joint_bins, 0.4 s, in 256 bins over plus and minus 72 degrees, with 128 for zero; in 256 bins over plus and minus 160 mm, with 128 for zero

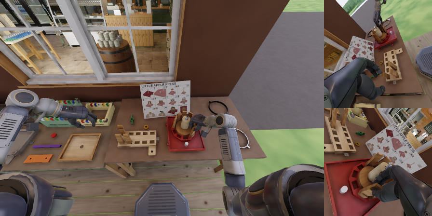R joints 64 16 -57 102 36 -79 -40, 461 -218 184, 3 -3 -100, 79 61 0, 8, tips 16 35 125, 24 58 125, 7 58 127, -10 43 56, -22 42 51. L joints 83 69 -74 85 102 -90 -67, 416 375 319, -1 0 -100, -36 93 1, 32, tips 15 -23 124, 24 -70 125, 6 -70 125, -10 -41 66, -21 -39 59. Torso joints 723. Base. Camera 111 -1 800, 65 -2 -76, -2 -100 0

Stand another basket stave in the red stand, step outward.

126 131 129 131 129 125 132 61 128 122 127 128 133 128 128 135 127 128 128 131 128 126 132 138 111 111 153 95 160 176 88 128 128 128 128 128 128 128 128 128 128 128 128 128 128 128 128 128 128 128
